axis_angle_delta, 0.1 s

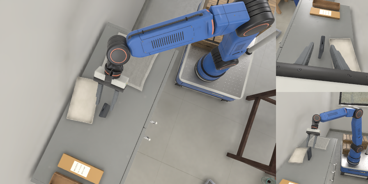R 819 -631 132, 70 -5 -71, -7 -100 0, 56. Camera 849 -472 980, -15 -4 -99, -32 95 1

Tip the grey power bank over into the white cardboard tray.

position: 1.8 -0.3 -2.1; rotation: -0.22 -0.76 -0.61 0.1
